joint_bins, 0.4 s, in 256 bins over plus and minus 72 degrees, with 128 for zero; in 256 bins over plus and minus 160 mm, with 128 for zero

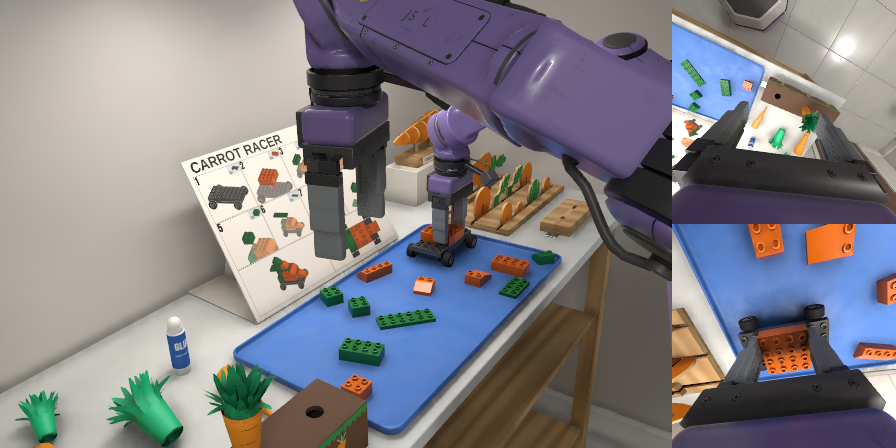R joints 120 59 49 105 -54 -85 77, 497 -304 57, 1 0 -100, 24 97 0, 63. L joints 156 54 48 99 -10 -126 79, 444 301 329, 0 0 -100, 0 100 0, 94. Torso joints 657. Camera 217 820 574, 39 -83 -40, -91 -40 -5

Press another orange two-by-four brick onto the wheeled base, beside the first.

128 128 128 128 129 127 128 208 128 128 128 128 128 128 128 255 128
